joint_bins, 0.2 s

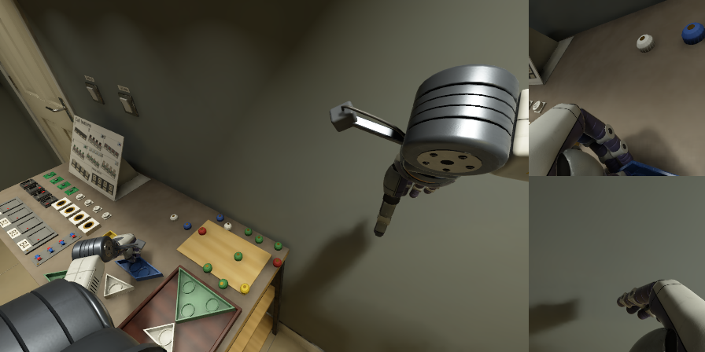R joints 115 20 -91 114 -102 93 -82, 469 5 467, 0 0 -100, 100 -9 0, 96, tips 15 -12 123, 21 106 124, 4 106 125, -13 107 122, -28 104 102. L joints -20 24 48 87 31 -53 -1, 283 669 24, 0 0 -100, -72 -69 0, 1, tips 15 -39 125, 24 -55 125, 6 -54 126, -10 -41 66, -22 -39 60. Torso joints 827. Base. Camera 124 44 751, 67 40 -62, 51 -86 0

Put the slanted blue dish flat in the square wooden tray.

128 128 128 128 128 128 128 255 128 128 128 128 128 128 128 128 128 128 128 128 128 128 128 128 128 128 128 128 128 128 0 129 124 127 127 128 127 128 129 127 128 128 128 128 128 128 128 128 128 128
